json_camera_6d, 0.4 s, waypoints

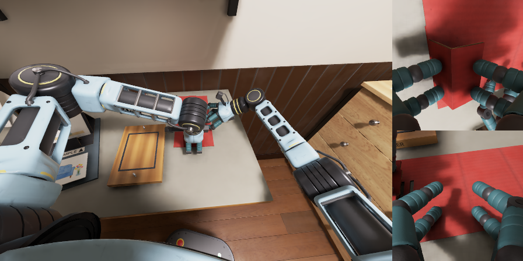R 32 -52 621, -84 26 48, 13 -76 64, 34, tips 19 -25 131, 19 25 131, -19 27 131, -19 -30 131. L -10 31 564, -1 32 95, -4 -95 32, 31, tips 19 23 108, 19 -24 109, -19 -24 109, -19 23 109. Base. Head 13 50. Camera 470, 0 -65 -76
{"right": {"position": [0.032, -0.052, 0.621], "rotation": [-0.528, -0.600, -0.601, 0.128, -0.756, 0.641], "gripper": 0.034, "thumb": [0.019, -0.025, 0.131], "index": [0.019, 0.025, 0.131], "middle": [-0.019, 0.027, 0.131], "ring": [-0.019, -0.030, 0.131]}, "left": {"position": [-0.010, 0.031, 0.564], "rotation": [-0.999, 0.031, -0.023, -0.036, -0.947, 0.318], "gripper": 0.031, "thumb": [0.019, 0.023, 0.108], "index": [0.019, -0.024, 0.109], "middle": [-0.019, -0.024, 0.109], "ring": [-0.019, 0.023, 0.109]}, "base": [0.000, 0.000, 0.000], "head": [0.231, 0.867]}

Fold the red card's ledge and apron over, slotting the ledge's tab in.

{"right": {"position": [0.032, -0.047, 0.628], "rotation": [-0.542, -0.588, -0.600, 0.115, -0.759, 0.641], "gripper": 0.035, "thumb": [0.019, -0.025, 0.131], "index": [0.019, 0.025, 0.131], "middle": [-0.019, 0.024, 0.131], "ring": [-0.019, -0.025, 0.131]}, "left": {"position": [-0.010, 0.042, 0.569], "rotation": [-0.999, 0.031, -0.024, -0.039, -0.882, 0.469], "gripper": 0.023, "thumb": [0.019, 0.019, 0.108], "index": [0.019, -0.020, 0.108], "middle": [-0.019, -0.020, 0.108], "ring": [-0.019, 0.019, 0.107]}, "base": [0.000, 0.000, 0.000], "head": [0.230, 0.867]}
